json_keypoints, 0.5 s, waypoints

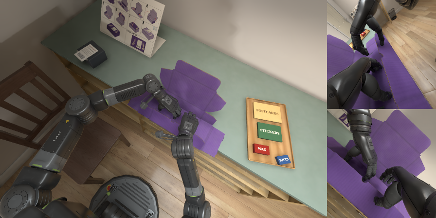R 603 -45 862, 27 6 -96, 94 20 27, 55, tips 14 12 124, 21 82 125, 4 83 125, -13 83 122, -28 86 110. L 625 59 816, 0 -1 -100, -9 100 -1, 76, tips 15 -1 124, 21 -92 125, 4 -93 125, -12 -94 121, -28 -95 107. Base. Camera 319 -62 1602, 37 18 -91, 54 -84 5
{"right": {"points": [571.4, -52.2, 977.7, 568.1, -52.8, 852.0, 638.7, -37.5, 872.5], "thumb": [13.7, 12.4, 124.1], "index": [21.0, 82.3, 125.2], "middle": [4.0, 82.7, 125.2], "ring": [-12.6, 83.1, 121.7], "little": [-27.9, 86.0, 109.7]}, "left": {"points": [624.1, 60.0, 936.5, 620.4, 107.2, 816.1, 628.9, 11.2, 816.8], "thumb": [15.2, -0.9, 124.1], "index": [20.6, -91.6, 125.5], "middle": [4.1, -93.1, 124.6], "ring": [-12.5, -94.0, 121.4], "little": [-27.6, -94.9, 107.1]}, "base": [0.0, 0.0, 0.000]}

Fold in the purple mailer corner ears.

{"right": {"points": [501.1, -68.0, 982.6, 506.0, -66.5, 850.6, 601.8, -42.9, 900.8], "thumb": [15.1, -6.6, 124.5], "index": [21.0, 97.9, 125.2], "middle": [4.0, 98.3, 125.3], "ring": [-12.6, 98.7, 121.8], "little": [-27.4, 98.7, 105.7]}, "left": {"points": [623.8, 60.4, 923.2, 619.1, 109.2, 803.7, 627.4, 13.7, 802.8], "thumb": [14.8, -2.1, 124.3], "index": [21.3, -92.6, 125.5], "middle": [3.7, -93.1, 125.6], "ring": [-12.5, -94.2, 121.4], "little": [-27.6, -94.9, 107.2]}, "base": [-0.1, 0.0, 0.000]}
